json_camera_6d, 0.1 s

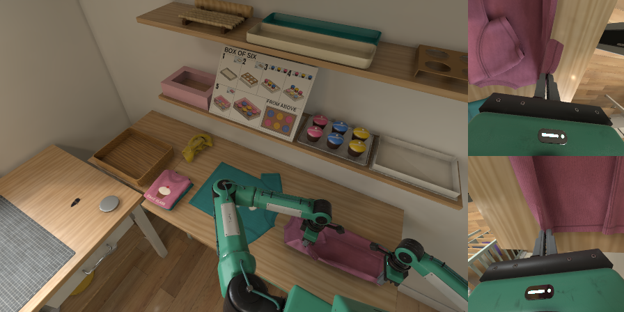R 596 504 945, -11 80 59, 47 -48 74, 3. L 306 365 988, -8 77 64, -48 53 -70, 5. Base. Camera 1091, 0 -66 -75
{"right": {"position": [0.596, 0.504, 0.945], "rotation": [-0.875, -0.361, 0.324, 0.472, -0.480, 0.740], "gripper": 0.003}, "left": {"position": [0.306, 0.365, 0.988], "rotation": [0.872, 0.363, -0.329, -0.483, 0.528, -0.698], "gripper": 0.005}, "base": [0.000, 0.000, 0.000]}

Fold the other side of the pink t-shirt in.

{"right": {"position": [0.604, 0.493, 0.952], "rotation": [-0.875, -0.361, 0.324, 0.459, -0.402, 0.792], "gripper": 0.001}, "left": {"position": [0.329, 0.333, 1.010], "rotation": [0.872, 0.367, -0.324, -0.473, 0.459, -0.752], "gripper": 0.007}, "base": [0.000, 0.000, 0.000]}
